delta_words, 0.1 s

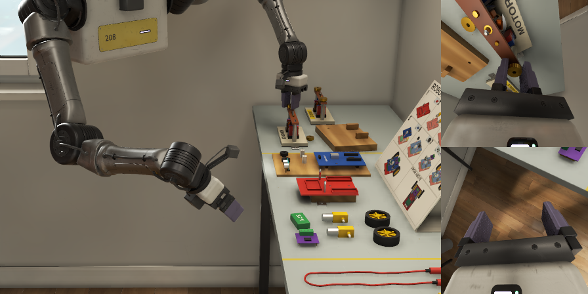R 4 652 1384, 51 74 44, 61 5 -79, 94. L 238 637 2140, 0 100 0, -78 0 62, 25. Base. Camera 1557, 0 35 94, 100 0 0

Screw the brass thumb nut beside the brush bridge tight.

R right 0 L away 1 cw 26 close 24 B500500500
